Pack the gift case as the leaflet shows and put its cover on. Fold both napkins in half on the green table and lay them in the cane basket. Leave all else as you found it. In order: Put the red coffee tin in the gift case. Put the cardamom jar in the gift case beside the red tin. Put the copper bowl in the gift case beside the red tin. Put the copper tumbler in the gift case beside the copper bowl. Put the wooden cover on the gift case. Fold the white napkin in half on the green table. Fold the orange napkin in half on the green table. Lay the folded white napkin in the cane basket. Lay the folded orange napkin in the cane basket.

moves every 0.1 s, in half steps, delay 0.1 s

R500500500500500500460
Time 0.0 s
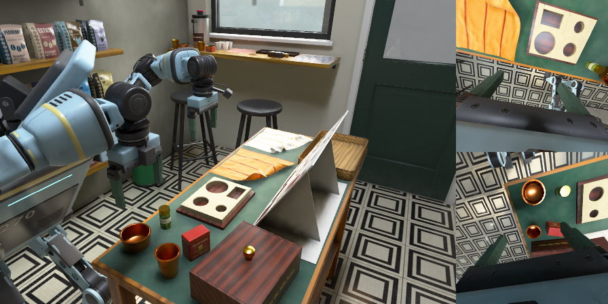C526 R451601399499600500550500587110e395565349 L481600493501600500450500413110e427560546

R498502494500504500460
R495504486500512500464
R488508469500524500500
R481512452500536500500
R476516442500546500500
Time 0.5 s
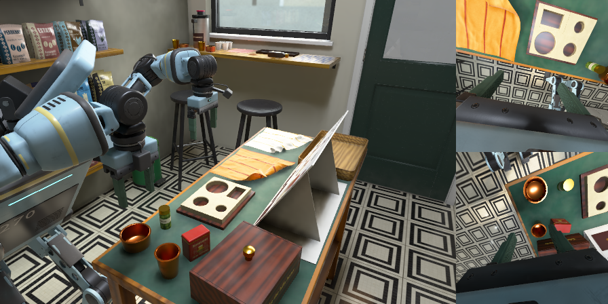C526 R449602394500600500561500579066e394565346 L481600493501600500450500413110e427560546

R475518434500552500500
R473518430500556500500
R473518428502556500500e454496442
R471518428502556500500e454498446
R471518430500558500500e452502448
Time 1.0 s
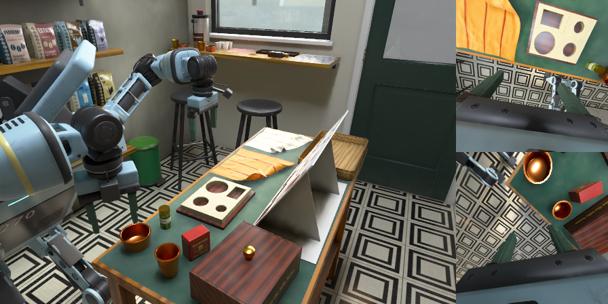C526 R442607375500600501592500539066e383566330 L481600493501600500450500413110e427560546

R473520430500556502500
R475518428500556500500
R473518428500556500500
R471518428500556500500
R473520430500556502500
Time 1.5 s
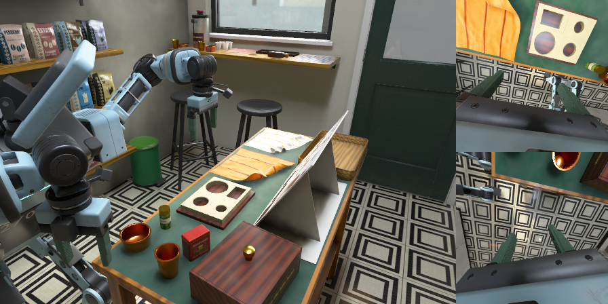C526 R434612356500600501599500486066e370567316 L481600493501600500450500413110e427560546

R473518430500556500500e459524463
R473518430500556500500
R473520428500556500500
R473518428500556500500
R473518430500556500500
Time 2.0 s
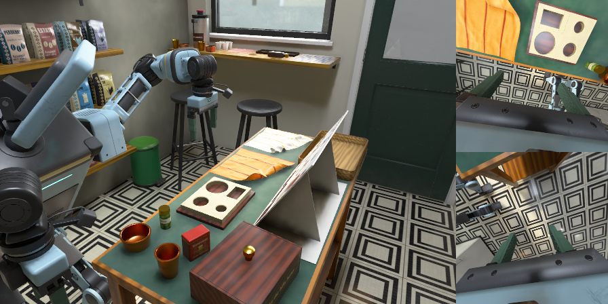C526 R426618336500600501577500436066e357573306 L481600492501600500450500413110e427560546

R473518430500556502500
R473518430500556502500
R475518432498554500500
R477516438498548500500e469526484
R481512452500538500500e477520488
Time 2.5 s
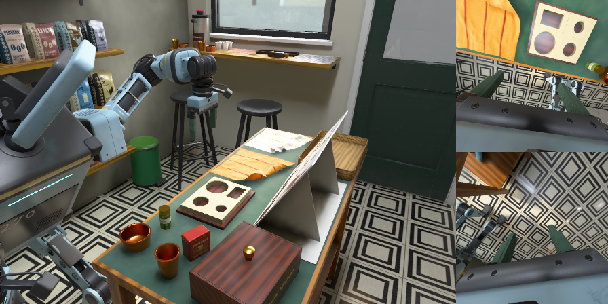C526 R418623317500600500534500406066e345578300 L481600493501600500450500413110e427560546

R488510469500526500500
R495504484500514500500
R498502494
hold
hold
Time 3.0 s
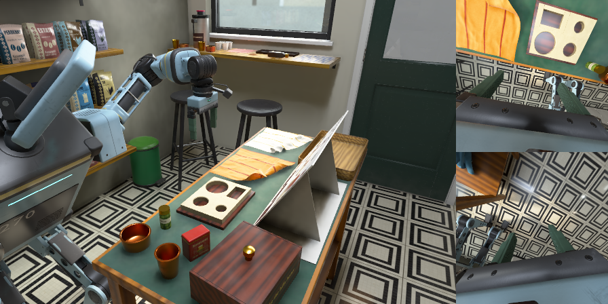C526 R416625311500600500518500402066e341581299 L481600493501600500450500413110e427560546

hold
B500502503
B500506513
B499513525
B498519537
B498525547
B497529555
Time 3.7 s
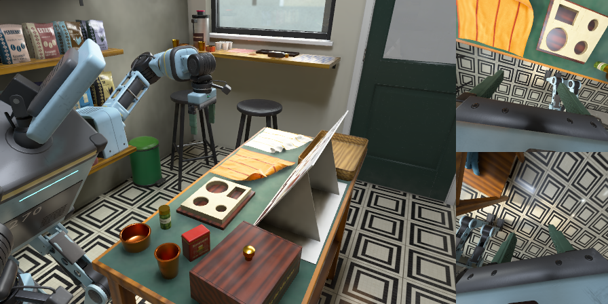C526 R427625321500600501525501403066e353581304 L479600507501600500456501410110e422560557

B497532561
B496533565
B496533566
B496533564
B497531560
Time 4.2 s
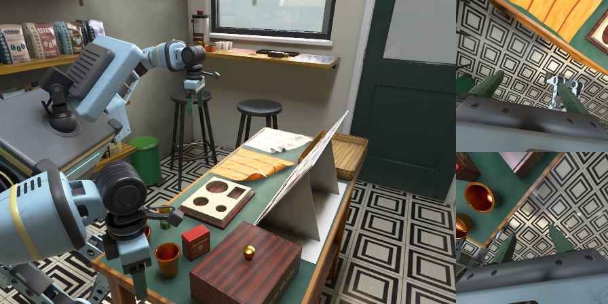C526 R460625361500600500547500412066e391581327 L467600554501600500479500402110e399560589

B497528554
B498524546
B498518536
B499512525
B499506513
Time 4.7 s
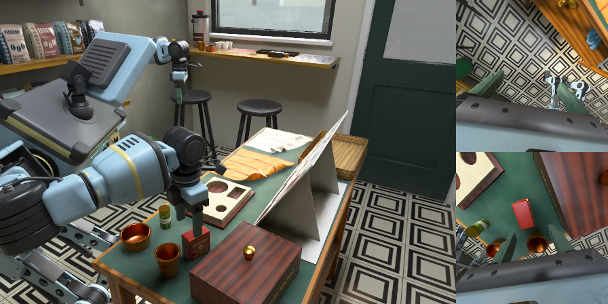C526 R478625400500600500563500422066e418581353 L448600591501600500498500400110e375560612

hold
hold
hold
hold
hold
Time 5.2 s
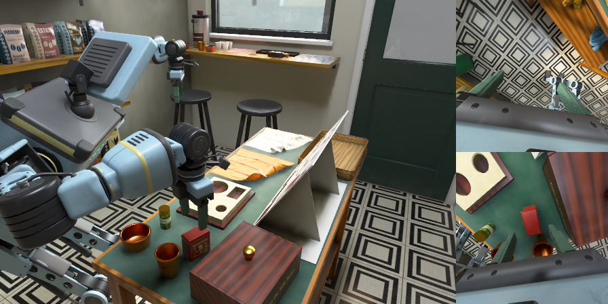C526 R480625404500600500565500424066e421581356 L445600594501600500500500400110e372560614

hold
hold
R500520500
R502542502
R502558502
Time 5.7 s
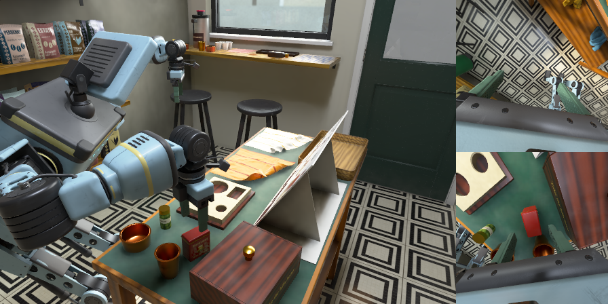C526 R480626404500600500565500424066e421581356 L445600594501600500500500400110e372560614

R502564502
R502560500
R500548502
R500526502
R500508500
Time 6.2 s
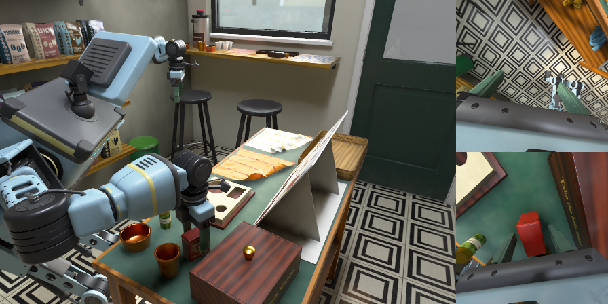C526 R480643405500600500565500424066e422588355 L445600594501600500500500400110e372560614

hold
R500500500500500500461
hold
hold
hold
hold
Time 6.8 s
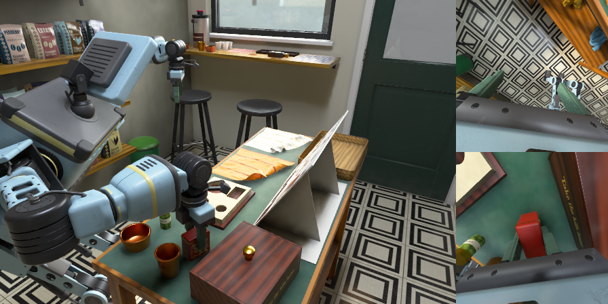C526 R480643405500600500565500424038e422588354 L445600594501600500500500400110e372560614

hold
R500496500
R502480502
R503462508500498498500e500478506
R512452531500494500500
R524452556500490500500
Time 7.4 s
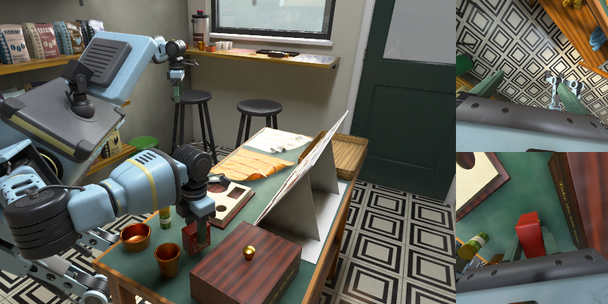C526 R481637406500600500566500424038e422586355 L445600594501600500500500400110e372560614

R536468579500488500500
R541486591500486500500
R543494597500484500500e558486583
R543492599500484498500e554486588
R543492597500484498500e549492592
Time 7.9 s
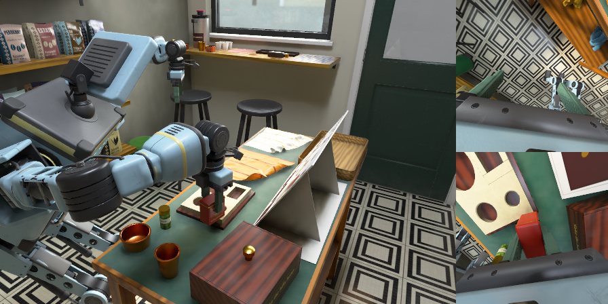C526 R492631429499600500575500434038e436581373 L445600594501600500500500400110e372560614

R543494597500484498500e545498596
R543494597500484500500e537500599
R543494597500484498500
R541498593500486498500
R538504583500486498500
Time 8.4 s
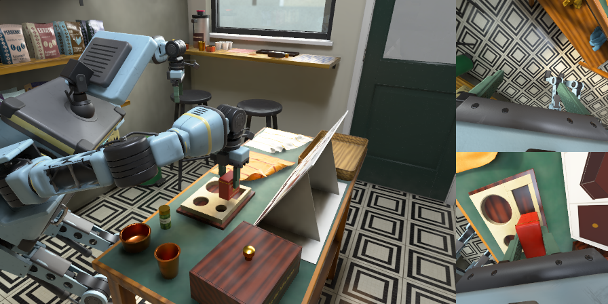C526 R503630457500600500584500446038e448580400 L445600594501600500500500400110e372560614

R526516554
R512526523500496500500
R504518502
hold
hold
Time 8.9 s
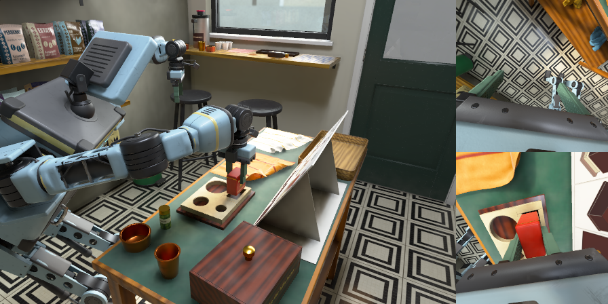C526 R508634467499600500587500451038e451584416 L445600594501600500500500400110e372560614

R500500500
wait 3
R500500500
R502504498
R502506498500502500500
R502508500
R500510500
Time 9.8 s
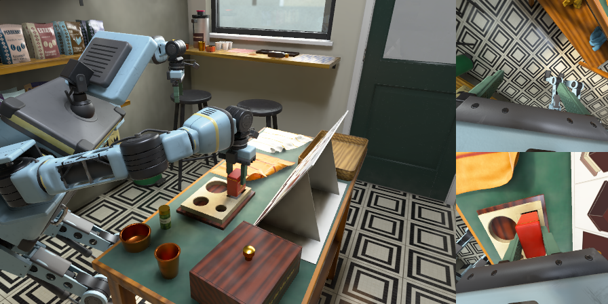C526 R508635466500600500587500450038e451585415 L445600594501600500500500400110e372560614

R500512500
R500510500
R500500500
hold
hold
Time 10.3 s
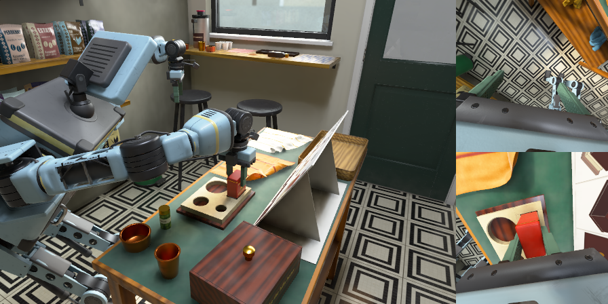C526 R508636466500600501587501450038e451585415 L445600594501600500500500400110e372560614

R500498500
hold
hold
R500492500
R500488500
hold
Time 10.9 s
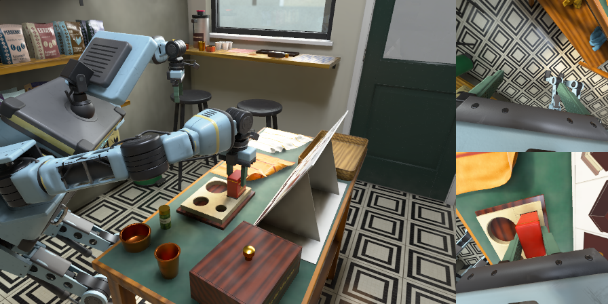C526 R509636466500600500587500450038e451585415 L445600594501600500500500400110e372560614

hold
R500498500
hold
hold
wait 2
R498502498
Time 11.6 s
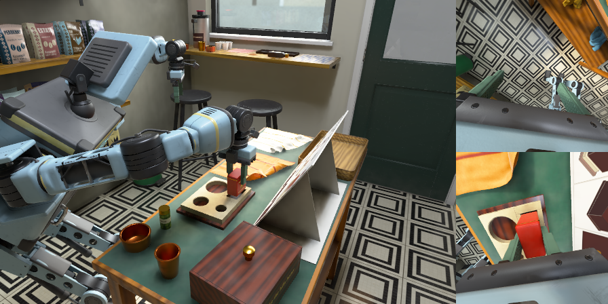C526 R509634466500600500587500450038e451584415 L445600594501600500500500400110e372560614

R498504498
R500508500
R500510500500498500500
R500510500
R500510500
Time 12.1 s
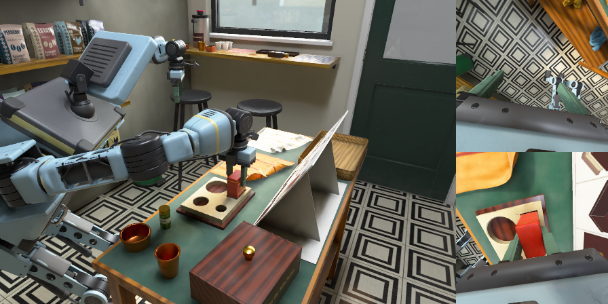C526 R508636466500600500587500451038e451585415 L445600594501600500500500400110e372560614

R500512500
R500512500
R500510500
R500510500
hold
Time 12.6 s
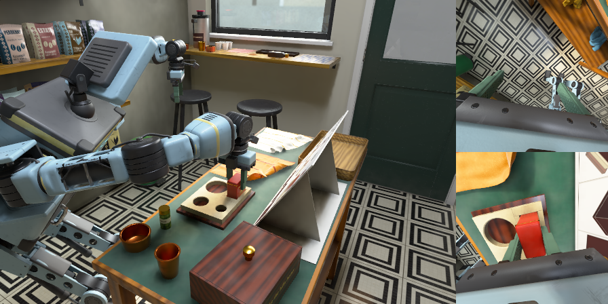C526 R508639466500600500587500451038e451587414 L445600594501600500500500400110e372560614

hold
hold
R500500500500500500516
hold
hold
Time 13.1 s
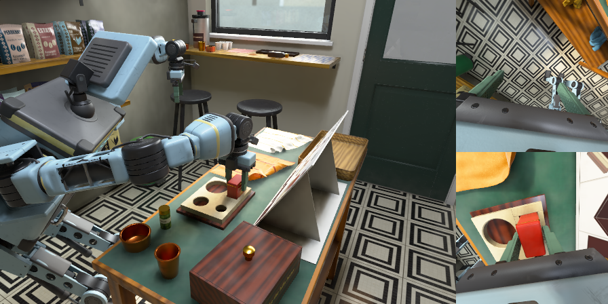C526 R508640466500600500587500451052e451587414 L445600594501600500500500400110e372560614

hold
R498492500
R498474500
R494456496500500500507
R481442489
R460448475500496500500
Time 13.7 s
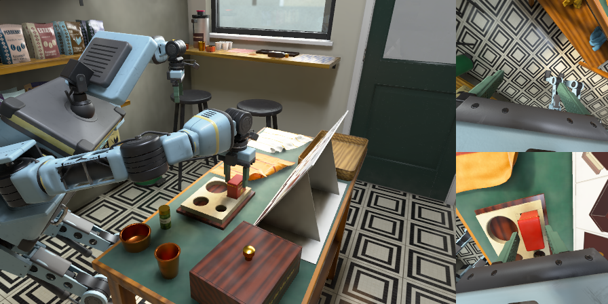C526 R508635466500600500587500451059e451585414 L445600594501600500500500400110e372560614

R437472457500494500500
R422494446500494500500
R416502444500492500500
R414506445500492502500e467492409
R416506446500494502500e462490417
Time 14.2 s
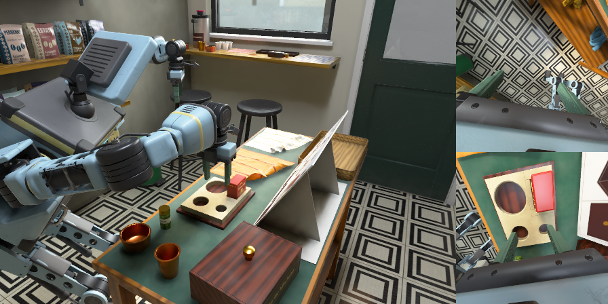C526 R491628454501600500590499456061e445579392 L445600594501600500500500400110e372560614

R416506446500494502500
R414506443500492502500
R416506446500492502500
R418506446500492502500
R427506452500494502500
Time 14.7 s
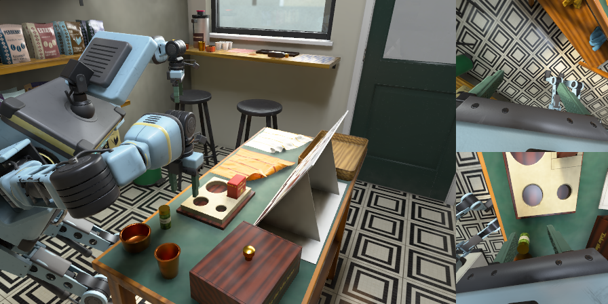C526 R467629440501600500592499462061e433578370 L445600594501600500500500400110e372560614

R447504464500496502500
R467502480500496502500e478500476
R485502491
hold
hold
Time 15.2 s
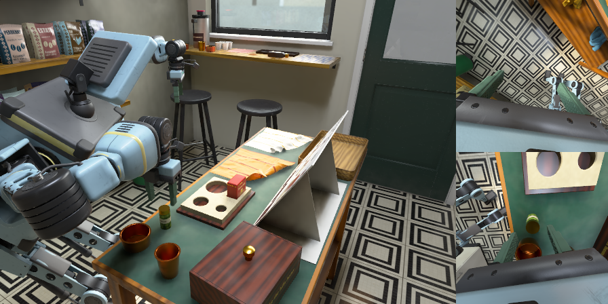C526 R455630431501600500594500466061e425580360 L445600594501600500500500400110e372560614

hold
hold
R502514500
R502530500
R502546500
R502552500
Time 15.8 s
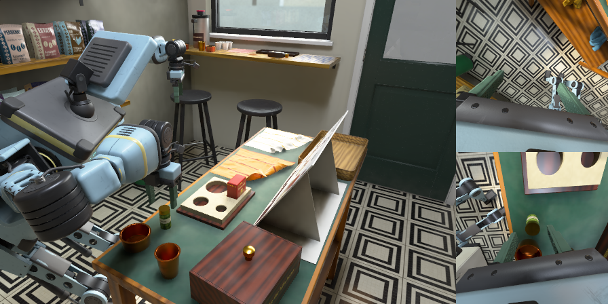C526 R455633431500600500594500466061e426581360 L445600594501600500500500400110e372560614

R500548498
R500536500
R500520500
hold
hold
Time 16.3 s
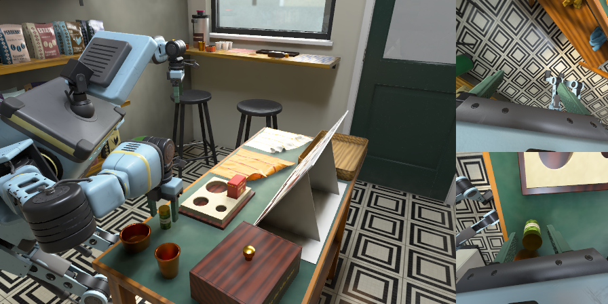C526 R455644431500600500594500466061e427587360 L445600594501600500500500400110e372560614

R500500500500500500462
hold
hold
hold
hold
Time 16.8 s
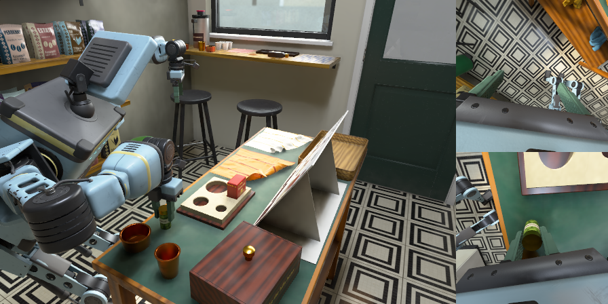C526 R455644431500600500594500466032e427587360 L445600594501600500500500400110e372560614

hold
R500496500e498490502
R502480500
R506464502500498500500
R519454507500490500500
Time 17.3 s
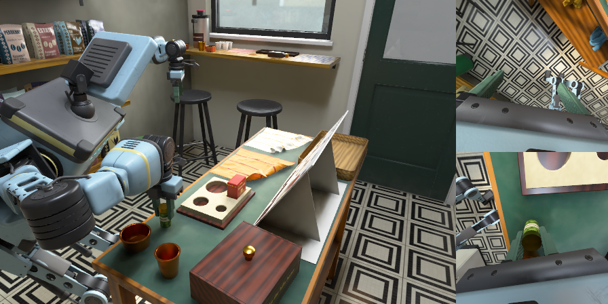C526 R456641431500600500594500466032e427585360 L445600594501600500500500400110e372560614

R535452511500480500500
R551466518500472500500
R561486521500466500500
R565494521500464500500e529498536
R565494521500464498500e529496540
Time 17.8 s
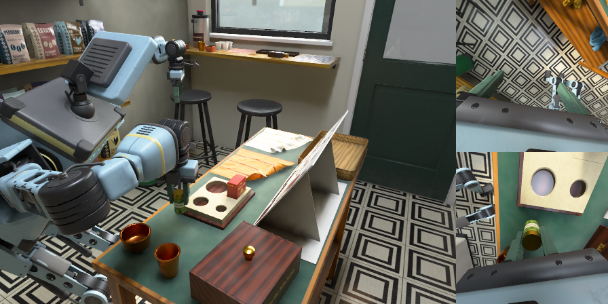C526 R466633435499600500599501486032e432582366 L445600594501600500500500400110e372560614

R565492521500464498500
R565494521500464498500
R565494521500464498500
R563494521498464498500
R561496521498464498500
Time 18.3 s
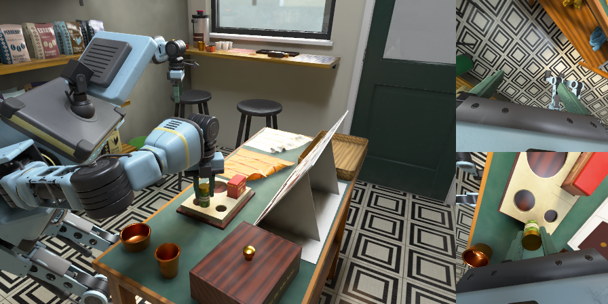C526 R486631441500600500597500524032e440583378 L445600594501600500500500400110e372560614

R555504520500468498500
R537518513500480500500
R518526505500492500500
R504520500
hold
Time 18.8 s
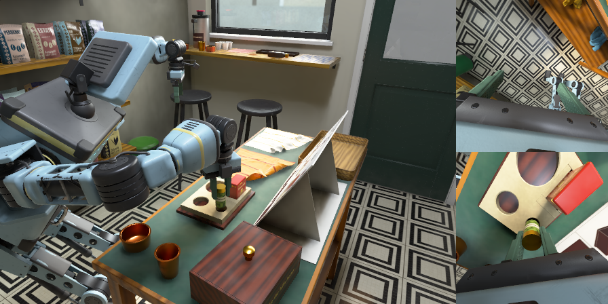C526 R496635444500600500591500542032e445586387 L445600594501600500500500400110e372560614

hold
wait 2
R500500500
R502504500
R502508500500498500500
R500510500
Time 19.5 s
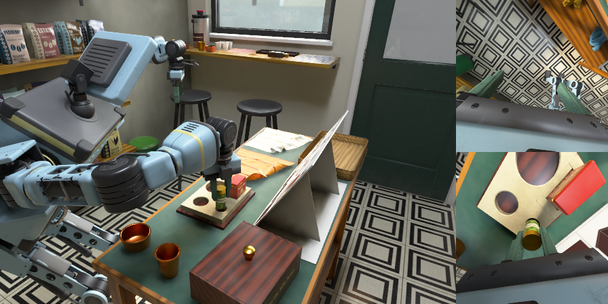C526 R496636444500600500591500542032e445587387 L445600594501600500500500400110e372560614

R500510500
R500510500e496498496
R500512500
R500512500
R500512500
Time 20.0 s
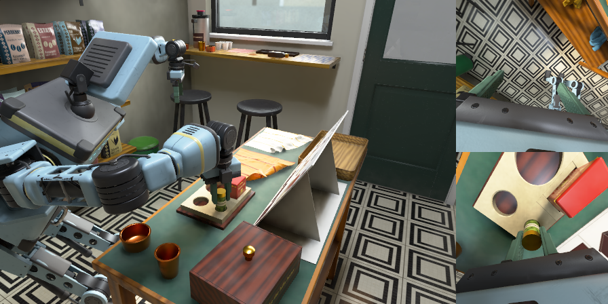C526 R496639444500600500590500543032e445587386 L445600594501600500500500400110e372560614

R500510500
R500510500
R500508502
hold
hold
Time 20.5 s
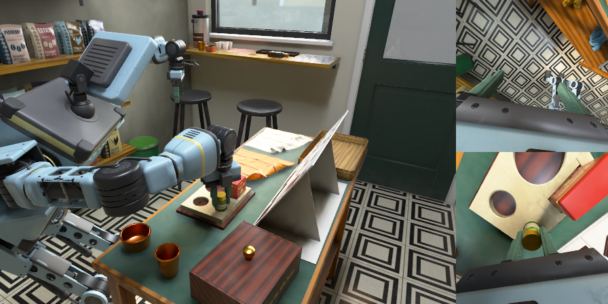C526 R496641444500600500590500543032e446588386 L445600594501600500500500400110e372560614

R500500500500500500517
hold
hold
hold
hold
R498488500
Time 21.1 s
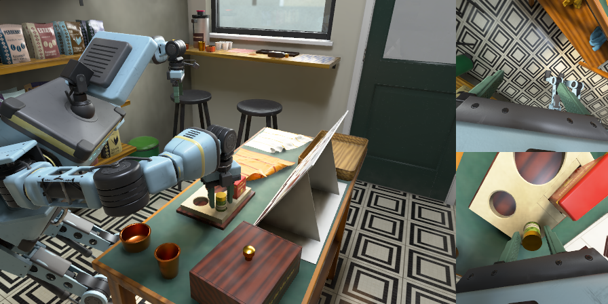C526 R496641444500600500590500543049e446589386 L445600594501600500500500400110e372560614

R498472500500500500540
R485460491500500500540
R465454479500500500540
R444462466500502500538
R425482456
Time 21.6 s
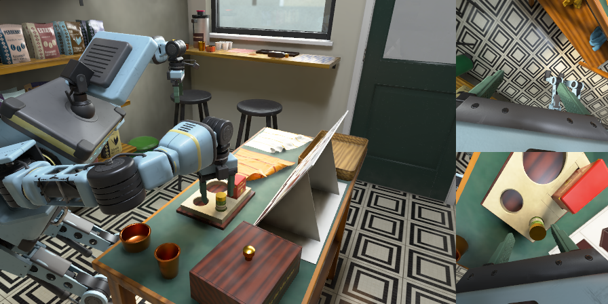C526 R492633442500600500590500543083e443585383 L445600594501600500500500400110e372560614

R415496452e453494426
R414498449e449496428
R413498451e445500430
R413500451
R414500449
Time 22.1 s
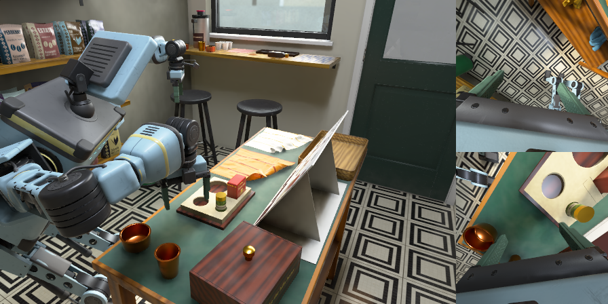C526 R470630430501600500591499542106e430583364 L445600594501600500500500400110e372560614

R414498449
R414500449
R415498452
R431498459e439510459
R450500470e452506470
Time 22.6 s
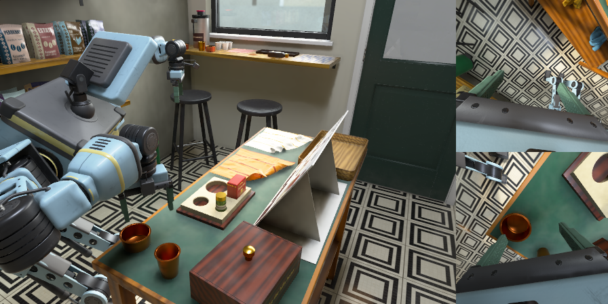C526 R446630416501600500591499542106e413588348 L445600594501600500500500400110e372560614

R471500484
R488500493
R498500500
hold
hold
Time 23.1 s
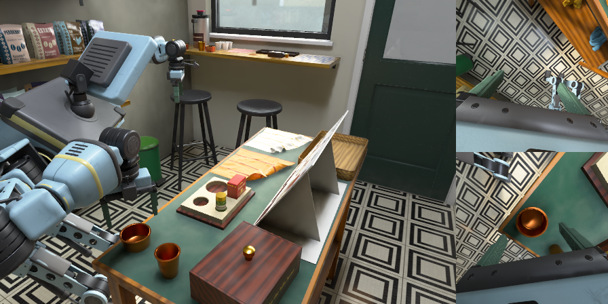C526 R439630412500600500591500542106e406589344 L445600594501600500500500400110e372560614

R500504500
R500518500
R500536500
R500552500
R500562500502500500500
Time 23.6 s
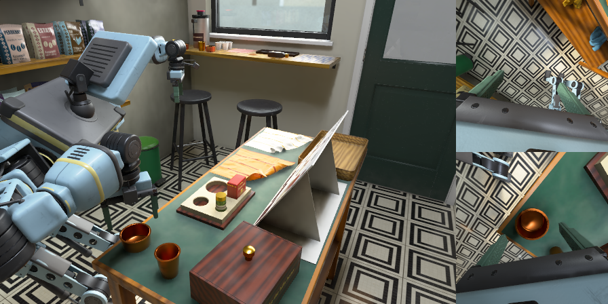C526 R439634412500600500591500542106e406590344 L445600594501600500500500400110e372560614

R500556500
R500544500
R500524500
hold
hold
